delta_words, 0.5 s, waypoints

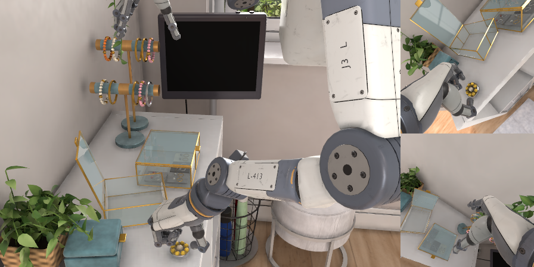R -109 228 838, 0 100 0, -99 0 12, 96, tips 15 -12 123, 21 106 124, 4 106 125, -13 107 122, -28 104 102. L -43 568 582, 1 100 0, 91 -1 -41, 30, tips 16 -16 107, 16 -78 108, 6 -44 75, -10 -40 66, -22 -39 59. Camera 589, 0 49 87, 100 0 0

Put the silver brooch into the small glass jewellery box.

R right 0 L left 2 down 29 tipaway 0 close 1t500500500i500500500m500500500r500500500l500500501
